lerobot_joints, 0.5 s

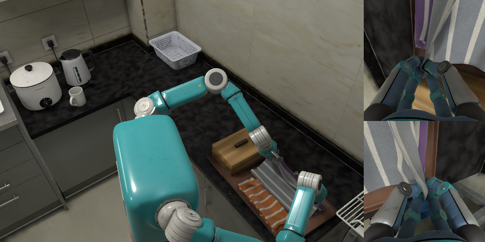R joints 60 38 -39 85 50 -82 76, 627 -195 81, 45 13 -88, 78 -53 32, 0, tips 0 -3 123, 7 0 125, 0 8 128, -5 0 127. L joints 112 26 -110 87 -98 62 -31, 558 66 86, 44 15 -88, -41 -84 -35, 0, tips 0 4 123, 8 0 126, 0 -6 124, -5 0 127. Torso joints 330. Base. Camera -28 -786 1259, 15 71 -69, 96 -27 -7
{"right_j1.pos": 60.3, "right_j2.pos": 38.1, "right_j3.pos": -39.4, "right_j4.pos": 85.4, "right_j5.pos": 50.3, "right_j6.pos": -81.5, "right_j7.pos": 75.8, "right_grip.pos": 0, "right_thumb_x.pos": 0.0, "right_thumb_y.pos": -3.0, "right_thumb_z.pos": 122.9, "right_index_x.pos": 6.9, "right_index_y.pos": 0.0, "right_index_z.pos": 124.9, "right_middle_x.pos": 0.0, "right_middle_y.pos": 8.2, "right_middle_z.pos": 128.3, "right_ring_x.pos": -4.5, "right_ring_y.pos": 0.0, "right_ring_z.pos": 127.2, "left_j1.pos": 111.6, "left_j2.pos": 25.9, "left_j3.pos": -110.0, "left_j4.pos": 87.2, "left_j5.pos": -97.9, "left_j6.pos": 62.5, "left_j7.pos": -31.3, "left_grip.pos": 0, "left_thumb_x.pos": 0.0, "left_thumb_y.pos": 3.6, "left_thumb_z.pos": 123.2, "left_index_x.pos": 8.4, "left_index_y.pos": 0.0, "left_index_z.pos": 125.9, "left_middle_x.pos": 0.0, "left_middle_y.pos": -5.8, "left_middle_z.pos": 123.8, "left_ring_x.pos": -4.8, "left_ring_y.pos": 0.0, "left_ring_z.pos": 127.0, "t1.pos": 330.4, "forward.pos": 0.0, "left.pos": 0.0, "turn_left.pos": 0.0}

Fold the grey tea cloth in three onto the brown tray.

{"right_j1.pos": 55.6, "right_j2.pos": 40.8, "right_j3.pos": -40.2, "right_j4.pos": 92.3, "right_j5.pos": 47.1, "right_j6.pos": -77.1, "right_j7.pos": 79.4, "right_grip.pos": 0, "right_thumb_x.pos": 0.0, "right_thumb_y.pos": 30.3, "right_thumb_z.pos": 90.3, "right_index_x.pos": -37.4, "right_index_y.pos": 0.0, "right_index_z.pos": 71.3, "right_middle_x.pos": 0.0, "right_middle_y.pos": -45.2, "right_middle_z.pos": 65.4, "right_ring_x.pos": 48.8, "right_ring_y.pos": 0.0, "right_ring_z.pos": 65.1, "left_j1.pos": 111.7, "left_j2.pos": 23.8, "left_j3.pos": -111.9, "left_j4.pos": 91.5, "left_j5.pos": -104.8, "left_j6.pos": 63.5, "left_j7.pos": -21.8, "left_grip.pos": 0, "left_thumb_x.pos": 0.0, "left_thumb_y.pos": -30.9, "left_thumb_z.pos": 90.6, "left_index_x.pos": -39.1, "left_index_y.pos": 0.0, "left_index_z.pos": 68.8, "left_middle_x.pos": 0.0, "left_middle_y.pos": 36.1, "left_middle_z.pos": 71.7, "left_ring_x.pos": 44.3, "left_ring_y.pos": 0.0, "left_ring_z.pos": 67.0, "t1.pos": 330.8, "forward.pos": 0.0, "left.pos": 0.0, "turn_left.pos": 0.0}
